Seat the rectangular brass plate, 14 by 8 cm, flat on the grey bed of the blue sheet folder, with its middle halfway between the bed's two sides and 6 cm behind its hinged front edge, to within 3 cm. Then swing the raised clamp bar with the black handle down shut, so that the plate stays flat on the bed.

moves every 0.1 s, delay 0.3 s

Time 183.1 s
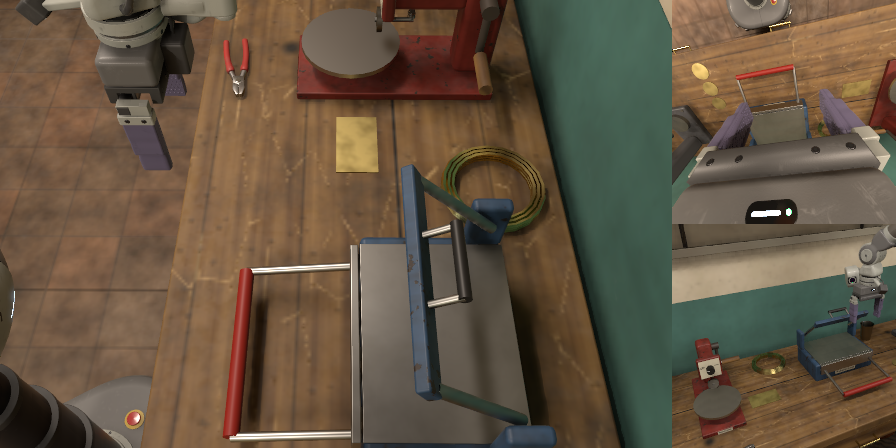C557 R454624361500600500501500600094e396509337

hold
R500501500
R500504500e500504500
R500509500e500509500
R500514500e499515500
R500519500e499520500
R500524500e500524500
R500529500e502527500
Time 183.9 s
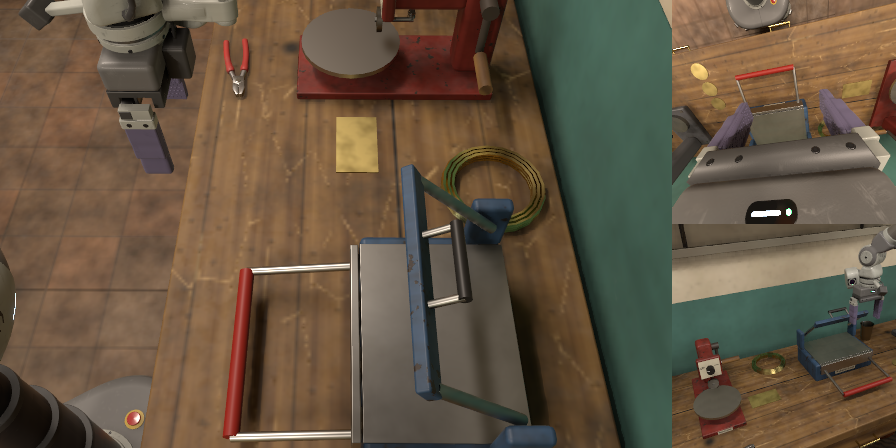C557 R454626361500600500501500600094e396510337

R500532500e503528501
R499531500e503528501
R499528500e501526501
R499525500e500525500
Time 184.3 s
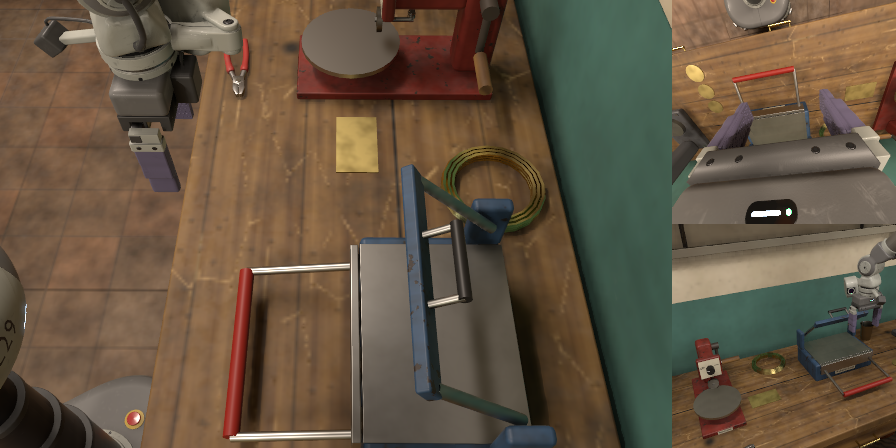C557 R454635361500600500501500600094e396518337

R500524500e499525500
R500525500e499526500
R500526500e500526500
R500525500e500525500
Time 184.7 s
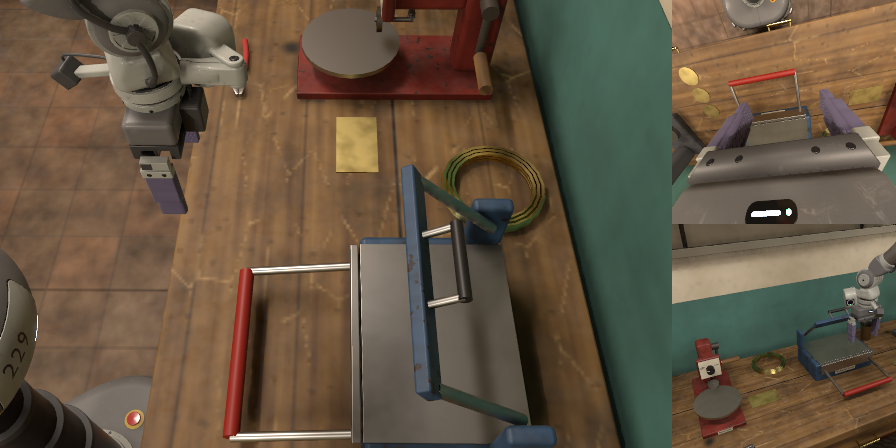C557 R454645361500600500501500600094e397527337

R500524500e500525499
R500525500e500525500
R500525500e500525500
R500524500e500525500
